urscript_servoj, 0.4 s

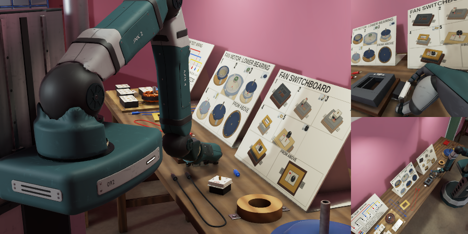R joints -88 56 120 -56 63, 45 566 15, -52 57 -64, 74 67 0, 42, tips 15 8 124, 15 86 125, 6 44 74. Torso joints 628. Base. Camera 642 -676 509, -47 85 -25, 88 48 -3
servoj([-1.5318, 0.9847, 2.0896, -0.9692, 1.1065])
rq_move(143)
set_thumb([0.015, 0.008, 0.124])
set_index([0.015, 0.086, 0.125])
set_middle([0.006, 0.044, 0.074])
set_torso([0.628])
set_base([0.000, 0.000, 0.0000])

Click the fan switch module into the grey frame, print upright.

rq_move(169)
set_thumb([0.015, 0.015, 0.124])
set_index([0.015, 0.078, 0.125])
set_base([0.000, 0.000, 0.0005])
